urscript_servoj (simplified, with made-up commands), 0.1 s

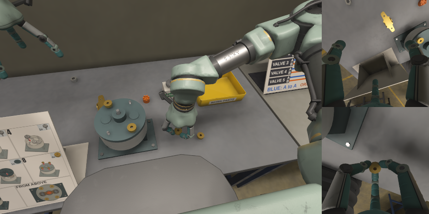R joints 101 32 -115 131 -120 83 -16, 358 -127 82, 0 0 -100, 0 -100 0, 21, tips 0 -19 146, 16 9 146, -15 8 145. L joints 120 39 -110 77 -106 116 -93, 555 287 308, 0 0 -100, 0 -100 0, 142, tips 0 82 147, 71 -41 147, -71 -41 147. Torso joints 347. Camera 100 -13 575, 60 -11 -79, -18 -98 0
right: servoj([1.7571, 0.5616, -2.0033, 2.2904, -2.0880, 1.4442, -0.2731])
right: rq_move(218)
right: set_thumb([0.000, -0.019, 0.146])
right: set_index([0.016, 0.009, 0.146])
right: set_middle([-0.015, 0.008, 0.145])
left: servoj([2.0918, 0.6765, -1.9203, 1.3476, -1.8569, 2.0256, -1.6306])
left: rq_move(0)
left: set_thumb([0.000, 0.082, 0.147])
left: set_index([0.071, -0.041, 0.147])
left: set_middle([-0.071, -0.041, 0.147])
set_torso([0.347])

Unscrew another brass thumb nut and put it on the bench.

right: servoj([1.6246, 0.5595, -2.0478, 2.2495, -2.2345, 1.4162, -0.0963])
right: rq_move(244)
right: set_thumb([0.000, -0.004, 0.138])
right: set_index([-0.002, -0.004, 0.135])
right: set_middle([0.001, -0.002, 0.135])
left: servoj([2.0925, 0.6772, -1.9204, 1.3489, -1.8571, 2.0259, -1.6302])
